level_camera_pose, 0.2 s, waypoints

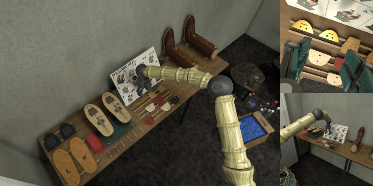R 1 1160 748, 5 100 -6, 73 1 68, 65. Base. Camera 1299, -2 84 54, 100 3 0
R500790437505600494573501568065 B500500500

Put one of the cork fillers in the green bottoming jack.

R520798452506600493574500568065
